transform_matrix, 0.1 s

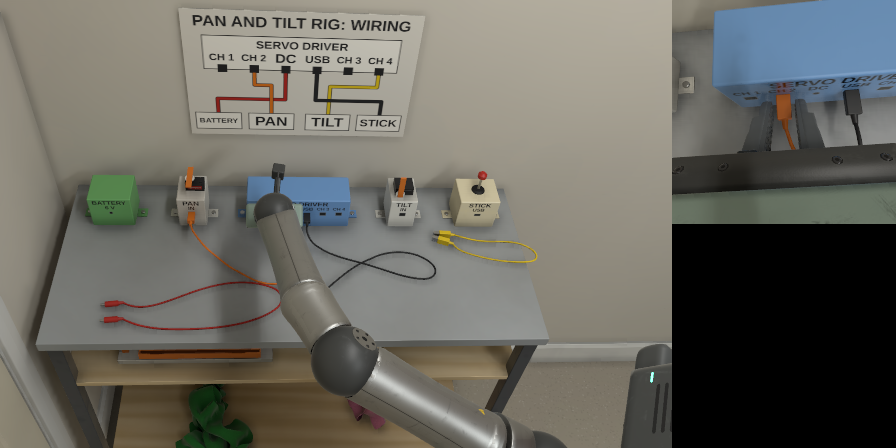R 735 -169 55, 42 -50 -76, -76 -65 0, 22. Camera 88 599 1154, 36 -57 -74, -80 -60 7
matrix: 0.493 -0.760 0.423 0.735 -0.577 -0.650 -0.495 -0.169 0.651 0.000 -0.759 0.055; gripper: 0.022

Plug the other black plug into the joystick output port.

matrix: 0.508 -0.743 0.436 0.728 -0.569 -0.669 -0.477 -0.160 0.646 -0.006 -0.763 0.070
